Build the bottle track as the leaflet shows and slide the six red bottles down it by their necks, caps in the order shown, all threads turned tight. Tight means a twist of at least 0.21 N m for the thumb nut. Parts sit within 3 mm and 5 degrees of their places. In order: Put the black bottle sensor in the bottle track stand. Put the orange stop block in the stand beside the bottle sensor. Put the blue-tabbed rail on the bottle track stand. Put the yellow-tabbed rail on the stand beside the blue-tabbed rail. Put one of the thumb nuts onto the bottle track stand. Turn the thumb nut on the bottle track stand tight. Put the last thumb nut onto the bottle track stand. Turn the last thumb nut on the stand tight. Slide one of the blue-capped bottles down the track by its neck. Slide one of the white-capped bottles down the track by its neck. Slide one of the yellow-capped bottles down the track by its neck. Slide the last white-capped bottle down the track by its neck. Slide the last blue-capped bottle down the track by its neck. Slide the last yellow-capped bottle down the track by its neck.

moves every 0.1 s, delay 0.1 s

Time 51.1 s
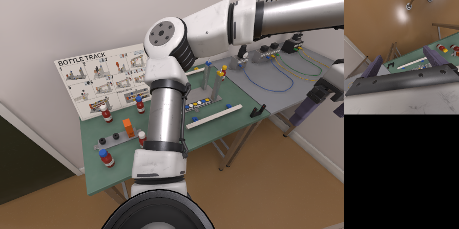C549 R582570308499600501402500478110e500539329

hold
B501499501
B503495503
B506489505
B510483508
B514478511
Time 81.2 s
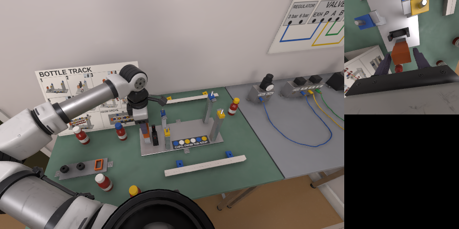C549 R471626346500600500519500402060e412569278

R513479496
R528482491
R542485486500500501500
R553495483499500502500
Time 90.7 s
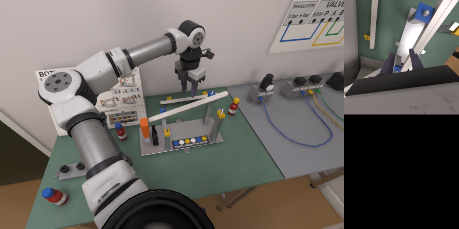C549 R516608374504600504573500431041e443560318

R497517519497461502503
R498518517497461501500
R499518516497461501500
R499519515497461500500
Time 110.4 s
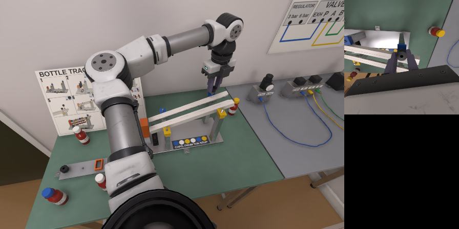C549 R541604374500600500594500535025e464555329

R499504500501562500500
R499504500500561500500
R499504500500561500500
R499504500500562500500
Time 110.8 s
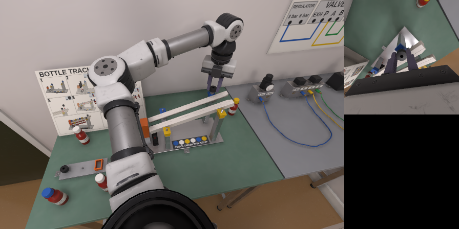C549 R541604374500600500588500452025e464559330

R499504500500562500500
R499504500501561499500
R499504500501561499500e497500499
R499504500500562500500e498499499
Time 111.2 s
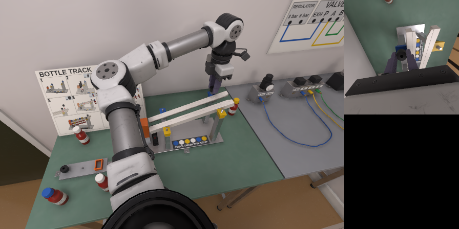C549 R541604374500600500520500402025e464562331

R499504500500562500500e499502500
R498504500501561500500e499507501
R498504500501561500500e499502500
R499504500501561500500e498495498
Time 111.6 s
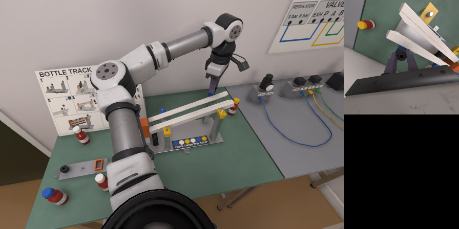C549 R541604373500600500439500421025e464562330

R499503501501562500500
R499503501501562500500
R499503501501561500500
R499503501501561500500
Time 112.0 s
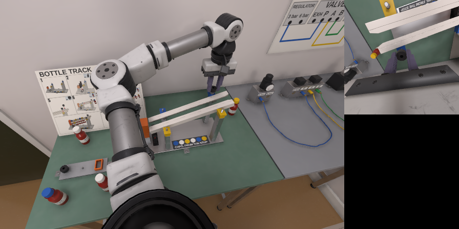C549 R541604373500600499400500496025e464562330

R499503501501561500500
R499503501501558499500
R499503501501538499500
hold
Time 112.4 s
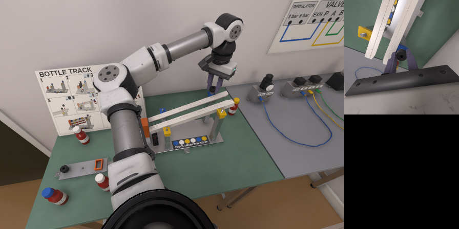C549 R541604373500600499428500570025e465564331

hold
hold
R499503501500501500511
hold
hold
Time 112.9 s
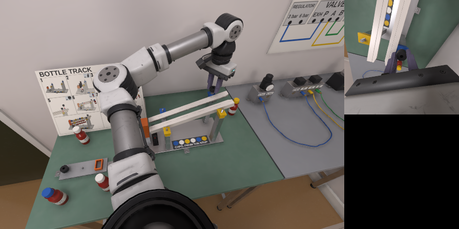C549 R541604373500600499433500574025e464565331

hold
hold
R500500499
R500500499500487500500
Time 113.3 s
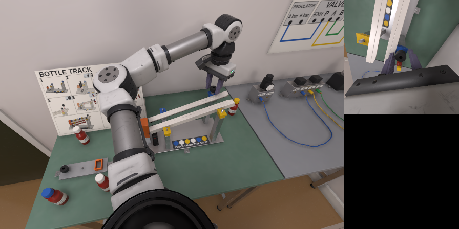C549 R541605374500600500433500574036e464565331

R500500500500464500500
R501500500500447500500e499480496
R500500500500441500500
R500499500500440500500
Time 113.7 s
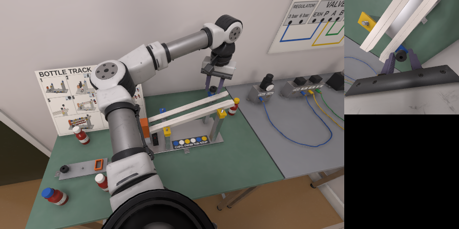C549 R541605373500600500404500530036e464562330

R500500500499440500500
R500500501499439500500
R500500500499439500500
R500500500500440500500
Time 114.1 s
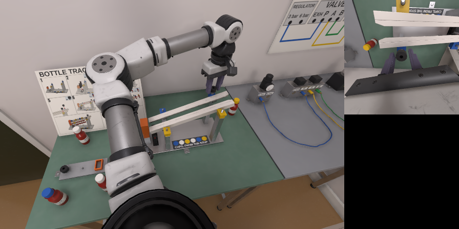C549 R541605373500600500415500447036e464557329

R500500500500440500500e500493498
R500500500499440500500
R500500500499440500500
R500499500500440500500
